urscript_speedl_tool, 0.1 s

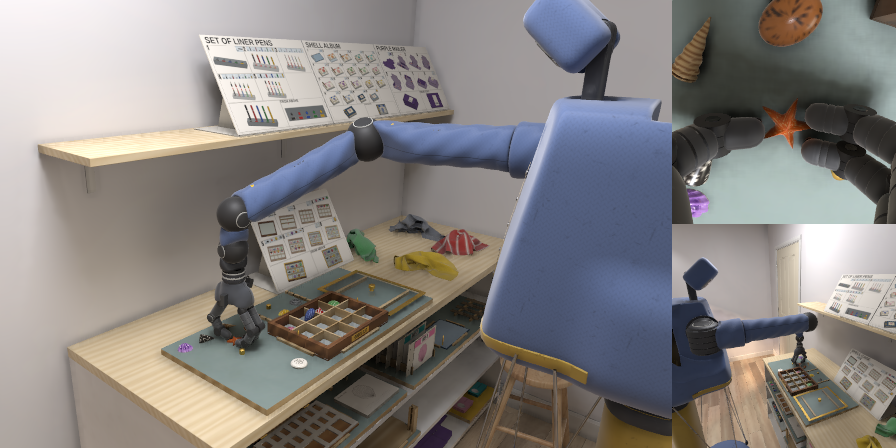R -248 749 1296, -1 100 0, 89 1 -45, 28, tips 0 -26 158, 15 25 160, -15 25 160. Base. Camera 772, 1 30 95, 100 -3 0

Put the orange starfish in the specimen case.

speedl(in_tool([-0.001, 0.005, 0.008, 0.00, 0.00, 0.00]), a=5)
rq_move(207)
set_thumb([0.000, 0.000, 0.000])
set_index([0.000, 0.000, 0.000])
set_middle([0.000, 0.000, 0.000])
set_base([0.000, 0.000, 0.00])
